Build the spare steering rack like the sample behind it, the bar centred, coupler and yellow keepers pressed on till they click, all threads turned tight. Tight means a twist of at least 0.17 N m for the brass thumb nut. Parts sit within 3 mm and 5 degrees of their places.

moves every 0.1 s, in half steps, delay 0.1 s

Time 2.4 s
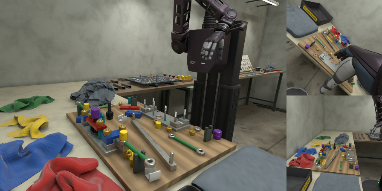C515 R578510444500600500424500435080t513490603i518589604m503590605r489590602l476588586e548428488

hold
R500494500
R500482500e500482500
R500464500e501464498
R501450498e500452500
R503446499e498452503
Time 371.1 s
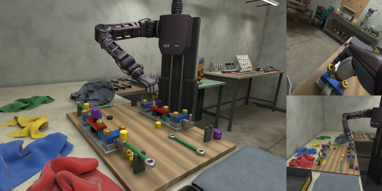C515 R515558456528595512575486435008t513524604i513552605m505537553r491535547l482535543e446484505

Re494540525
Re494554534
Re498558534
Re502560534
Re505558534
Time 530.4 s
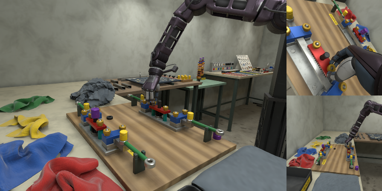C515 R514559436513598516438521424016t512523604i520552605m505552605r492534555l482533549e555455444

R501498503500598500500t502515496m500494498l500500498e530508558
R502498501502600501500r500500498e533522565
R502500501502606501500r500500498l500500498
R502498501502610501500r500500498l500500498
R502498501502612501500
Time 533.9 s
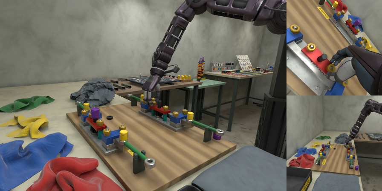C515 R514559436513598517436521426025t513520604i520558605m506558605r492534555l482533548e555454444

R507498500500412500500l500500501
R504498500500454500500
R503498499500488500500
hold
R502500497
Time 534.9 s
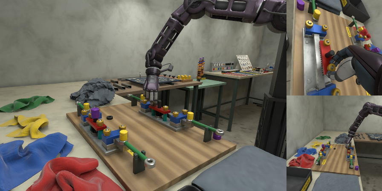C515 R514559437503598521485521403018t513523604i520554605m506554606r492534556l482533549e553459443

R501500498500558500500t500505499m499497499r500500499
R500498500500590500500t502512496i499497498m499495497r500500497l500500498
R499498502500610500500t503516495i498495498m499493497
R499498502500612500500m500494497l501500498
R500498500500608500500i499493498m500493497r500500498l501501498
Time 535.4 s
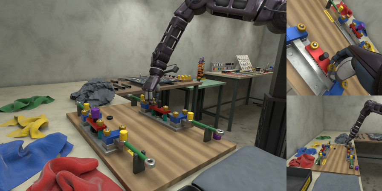C515 R514559437515598514430521432015t513524604i520553605m505552605r492534553l482533548e555455444

R502498501500598500500t501514496i499493498r500500498e532508562
R502498501500600500500r500500498l500500498
R503498499502606501500
R503498499502610501500r500500498l500500498
R503498499503614499500
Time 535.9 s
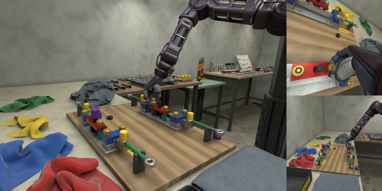C515 R514559437521598497403521512015t512525604i520552605m505553605r492534551l482534545e562457457

R503498499500612500500
R504498500500614500500r500501498l500501499
R504498500500614500500
R504498498501614498500
R504498498501614498500
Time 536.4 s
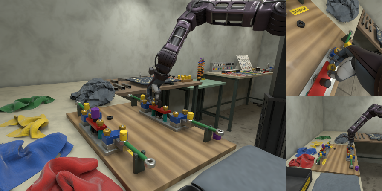C515 R515560437510598481455522587015t512525604i520553605m505553605r492535548l482535543e560463455

R504498498500612500500
R505498496500584500500
R502498497500540500500
R502498497
hold
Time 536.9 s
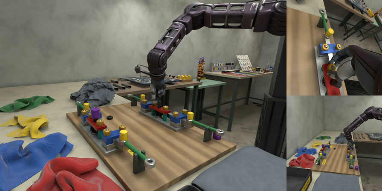C515 R515560437496598479519522596015t512525604i520553605m505553605r492535548l482535543e556468450

hold
R502498497500494500500t501509498i499495499m500495499r500501499
R501498498500484500500t500502500i500499500m500499500r500501500
R498498499502448501500t500498500i500501500m500501500r500499500
R498498499502412501500t500496500i500503500m500503500r500499500
R497498498502388501500
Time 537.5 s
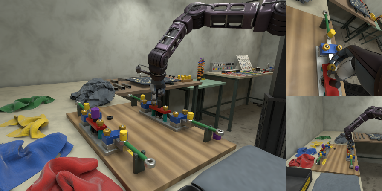C515 R515559437499598479506521598017t513524604i521554606m505554606r492535548l482535543e556467451

R497500498500384500500
R497500498500384500500
R499498497500386500500i500501500m500502500r500500502l500500501e518478520
R500498496500384500500r500499505l500500503
R501498494499386502500i499501500l500498504
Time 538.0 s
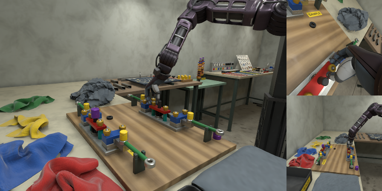C515 R514560437517598488422521560023t513521604i521557606m505557606r492534548l482535544e560460456

R503498495500386500500l500499502
R503500495500388500500r500500502l501498503
R499498494499400502500r500500502
R501498494499412502500
R504500493500420500500r500500502l500500501
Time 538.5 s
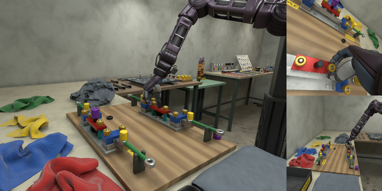C515 R514559437519598506406521472024t513521604i520558606m505558606r492533553l482533548e560455453

R507500493498410499500l500500501
R506500494498394499500
R507500497500388500500
R507500497501392498500
R506498499501428498500
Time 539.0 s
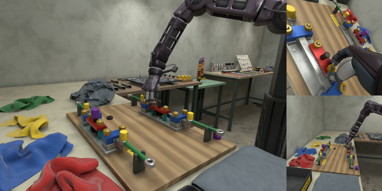C515 R514559436508598518457520412025t513521604i520558606m505558606r492533555l482532550e555457444

hold
hold
hold
R501500498500504500500t500505500i500494500m500494500
R501500498500506500500
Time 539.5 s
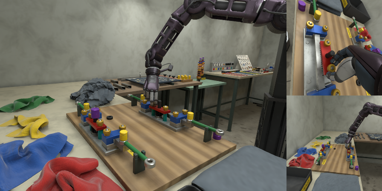C515 R515559436503598521487521403025t513521604i520558606m505558606r492533555l482532550e554459443

R501500498500512500500i500494499m500494499
R502498497499522502500t500499500i500498500m500494500
R499498497499554502500t500504499i500497499m500497499
R498498499500588500500t501511497i499495499m500496498r500501498l500501499
R499498502500610500500t502518495i499493498m500494497r500500497l501500498
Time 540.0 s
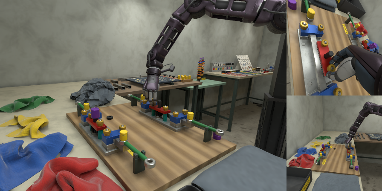C515 R514559436506598519469520407018t512521605i520552606m505552606r492533555l482532550e554458444

R499498502500612500500t503517495m500495497
R499498502500606500500t504517495i499493497m500494497r500500498l501500498
R502498501500598500500r500500498l500500498e530508558
R502498501498600499500i499493498r500500498l500500498
R502498501500606500500
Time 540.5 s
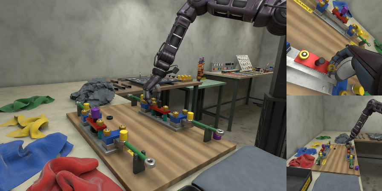C515 R514559437520598507408521467015t511524604i520552605m505552605r492534552l483533547e559454451

R502498501500612500500r500500498l500500498
R503498499500614500500
R503498499500614500500
R503498499500614500500t505515495i498491497m499492497r500501498l500501499
R503498499500614500500
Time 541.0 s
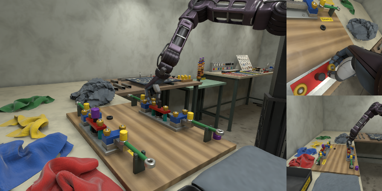C515 R514559437517598487419521555015t512525604i521552606m505552605r492533549l482533545e561460457

R503498499500614500500
R504498498501614498500
R504498498501614498500m500494498r499501499l500501499
R504498498500586500500
R502498497500544500500
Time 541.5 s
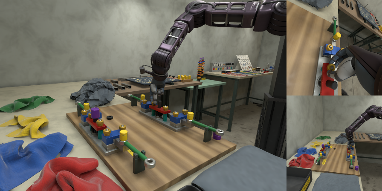C515 R515559437499598478499522598014t513525604i521552606m505551605r492534548l482534544e557466452

R501498498500512500500
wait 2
Rt502511497i498493498m500496498r500501500
Rt501503499i499498499m500499499r500501500
Rt500499500i500501500m500501500r500499500
Rt500497500i500503500m500503500r500499500
Rt500495500i500506500m500506500
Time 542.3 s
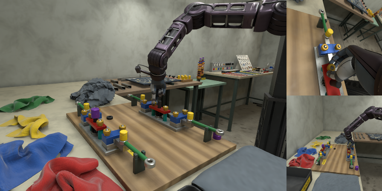C515 R515559437495598479519521596018t513523604i521554606m505553605r492535547l482535543e556467450

Rt500488500i500514499m500514500r500499502l500498502
Rt500492500i500511499m500511500r500499505l500499505
Ri500506500l500499504
Rm501501500
Rr500500502l500500501
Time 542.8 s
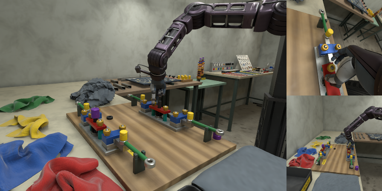C515 R515559437495598479519522596039t513514604i521566605m505565605r492534551l482533547e556467450

R501492498l500500501
R501470498r500500502
R505444496500494500500r500500502l501500501
R513428489502476501500l501500501
R524430480502454501500l500500501e521442515
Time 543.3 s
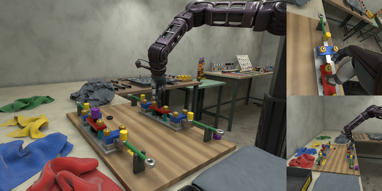C515 R515552437496598479516522596039t513513604i520566606m506565605r492534554l482533548e558465453

R533458469504430500500r500500501l500500501e515442502
R540488461506414501500l500500501e511454497
R542504458506406501500
R544508459506406501500
R546508460503406502500
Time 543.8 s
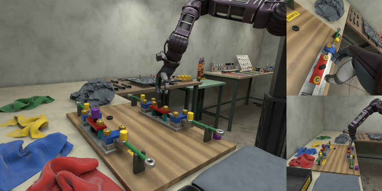C515 R524546429507599484453517587039t513513604i520566606m506565605r492534556l482533550e562453455

R547508458503406502500
R547508458502404504500
R545506457502406504500
R547506458501406506500
R547506458501406506500
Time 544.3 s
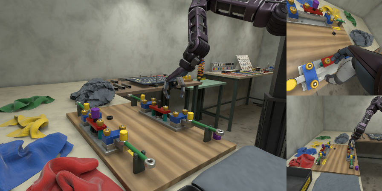C515 R535548419512599496404513526039t513513604i520566606m506565605r492534556l482533550e564449456

R547508458501406506500
R547508458500406504500
R546508460497406505500
R546506460497406505500
R546506460497406505500
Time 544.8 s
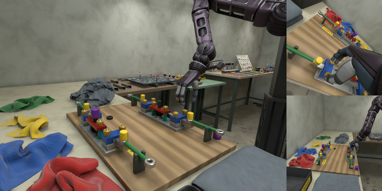C515 R546550410507600504415508448039t513513604i520566606m506565605r492534556l482533550e565448457

R547508458498406503500
R546508460496406502500
R546508460494406501500
R545506462496406500500
R546508460496404500500
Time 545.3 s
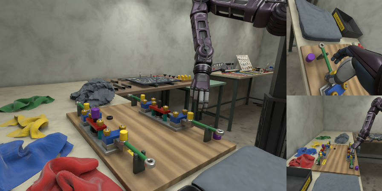C515 R557552401500600504478504402039t513513604i520566606m506565605r492534556l482533550e565451458

R546508460496406500500
R546514460496410500500
R540536466497422498500
R530558474498442496500
R517564484499468497500
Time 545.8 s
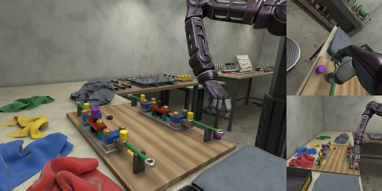C515 R567558392499600501551501414039t513513604i520566606m506565605r492534556l482533550e557458450

R509554494500488500500
R504530498
R503510499
hold
R501498498500500500500
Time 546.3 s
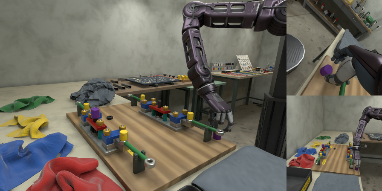C515 R569567391500600500559500419039t513513604i520566606m506565605r492534556l482533550e553468445

hold
hold
R501512498
R501530498
R501532498
hold
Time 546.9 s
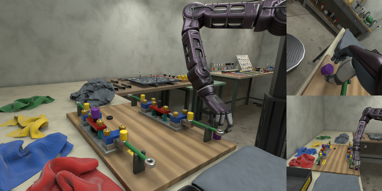C515 R568570391500600500559500419039t513513604i520566606m506565605r492534556l482533550e553472444

R504504498
hold
hold
Rt500505500i499494500m500495500
hold
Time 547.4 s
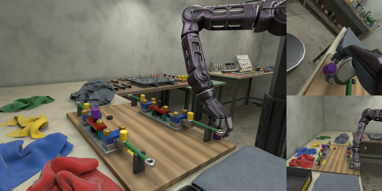C515 R569571391500600500559500419039t513513604i520566606m506565605r492534556l482533550e553472444

Ri500494500m500495500
Rt500504500i500494500m500495500
Rt500504500i500494500m500495500
Ri500494500m500495500
Rt500499500i500499500m500495500
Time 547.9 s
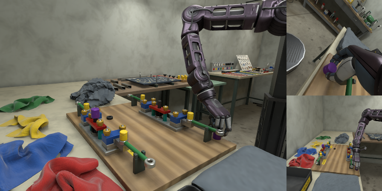C515 R569571391500600500559500419025t513519604i520557606m506557605r492534556l482533550e553472444

Rt500501500i500498500m500499500
Rt501511497i499494498m499497498r500500499l500500499
Rt501520495i499490497m499494497r500500497l501500498
R501494498t501517495i499491497
R501474498t501517496i499491497m500493498l501500498
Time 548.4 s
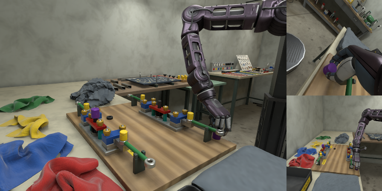C515 R568571391500600500559500419022t513520604i520554606m505555605r492534554l482533549e553472444

R501448498t502516496i498490497r500500498l500500498
R500424500t502517496r500500498
R494412506500502500500m500492497r500500498l500500498
R468418525500510500500t503519495i498489497r500500498
R441438546500520500500t503521493i498488496m500491496r500500498l500501498
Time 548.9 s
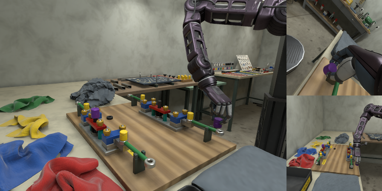C515 R568558392500600500558501419021t512521604i520554606m505555605r492533551l482533546e555461447

R418460565498526499500t503522493m500490496r500500498e543476557
R406476574498530499500i498487496r500501498l500501498e537494551
R402484576500530500500e528502538
R402484576502532501500l500501499
R402484576502532501500
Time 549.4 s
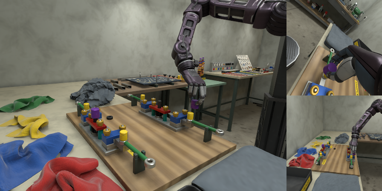C515 R548548407500600499540499408021t513521604i520554606m506555605r492534548l482534543e565454459

R405484575502530501500r500501499
R407486572502528501500
R418492565502526501500
R442506544500518500500
R467518524502512501500r499501499
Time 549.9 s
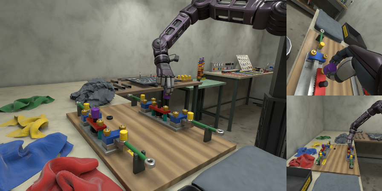C515 R525545426500600500515500401021t513521604i521554606m506555605r492535547l482535543e566456461

R487516506
R497506501
hold
hold
R504502498501500498500
R504506498
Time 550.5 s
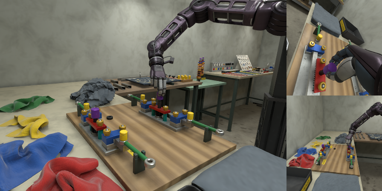C515 R520547429500600500510500401021t513521604i521554606m506555605r491536547l482535543e564459460

R504508498499500497500
R501508498
R501506498
R501506498
R502506497
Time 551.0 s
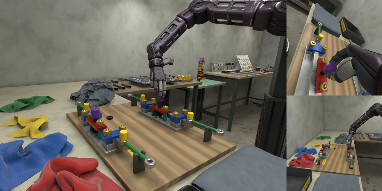C515 R520549429501600500510500401021t513521604i521554606m506555605r491536547l482535543e563461459

Rt504522492
R501502498
hold
hold
hold
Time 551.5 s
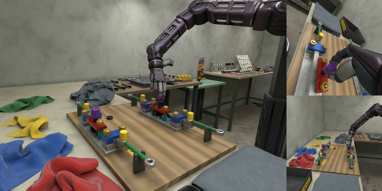C515 R520550429501600500510500400020t514521604i521554606m506555605r491536547l482535543e563462459

R504506498t504534485i496480492m499484493r500500501
R504510498t507546471i495473486m498477487
R501510498t507547470i496472486
R501506498t507548469i496470485m498475486r500501500
R501506498
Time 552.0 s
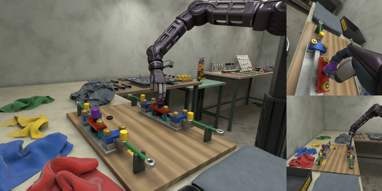C515 R520552429501600500510500401019t514522604i520554606m506554605r491536548l482535543e562463459

R501506498
R501508498
R501510498
R501512498
R501516498
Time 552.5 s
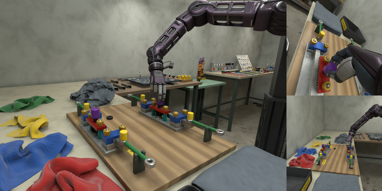C515 R520553429501600500510500400018t513522604i521553606m505553605r491536547l482535543e562464458

R501518498
R501520498t507548468i494473486r500500499
R501522498
R501522498
R501524498
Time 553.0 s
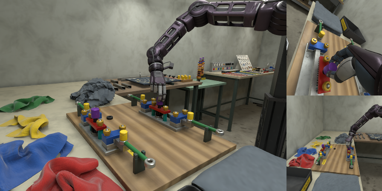C515 R520553429501600499510499400018t513522604i522552605m505553604r491536547l482535543e561464458

R501526498
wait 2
R500518500t507546471i494475488m499477488
R500512500t505541478i495479490m500481491
R501508498t503534485i496483493m500484494l500500499
R501504498t502527490i497486495m501488496r500501499
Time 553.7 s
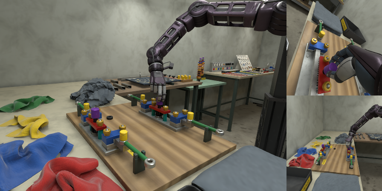C515 R520553429501600499510499400018t513522604i520552605m502553604r491536547l482535543e561464458

R501500498t502519495i498490497m503492498
R504496498t501516496i497491497m500493497e504498505
R504492498t501514497i498492498m500493498e505500508
R501490498t501513497i499493498m500494498r500499500l500500501
R501488498t501512497i499494498m501495498
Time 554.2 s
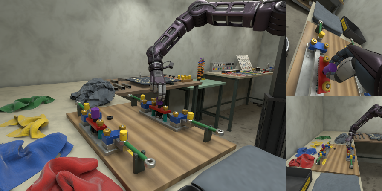C515 R520553429501600500510500400021t513520605i520553606m504554605r491537546l481535542e562464459

R504486498t501511497r500499501
R504488498t501510498m500495499
R501490498r500500501l501500501
R503490499t501509498i499495499m500495498r500500501
Rl501499501
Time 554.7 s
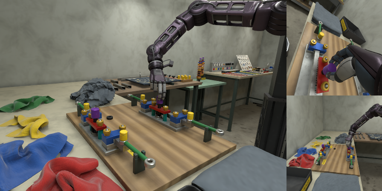C515 R520551429501600500510500401021t513520605i521553606m505554606r492536547l481535543e563462460

hold
Rr500500501
Rl500500501
R502498497
R504502498r500499501
R503504499
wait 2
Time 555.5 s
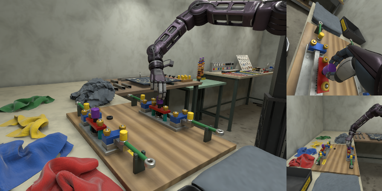C515 R520551429501600500510500400021t514520605i521554606m505554605r492535549l482534545e563463460

hold
R502500497
R502504497t502508499i499496499
R502506497
R501504498
